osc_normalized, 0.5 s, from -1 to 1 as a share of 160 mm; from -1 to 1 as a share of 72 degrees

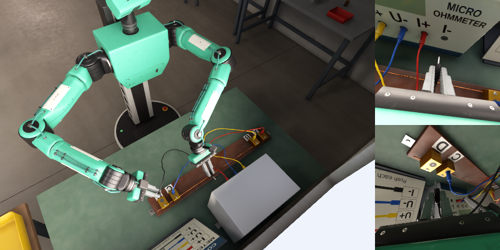R 745 -280 131, 46 57 -68, -78 62 -1, 12. L 789 -34 109, 64 4 -76, 6 -100 0, 12. Base. Camera 1062 -357 1088, -46 32 -83, 56 83 1

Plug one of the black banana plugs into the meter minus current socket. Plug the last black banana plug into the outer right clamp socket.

[0.025, 0.014, -0.127, 0.030, -0.015, -0.012, 0.99, 0.146, -0.015, -0.029, -0.001, 0.002, -0.030, 1.00, 0.000, 0.000, 0.000]
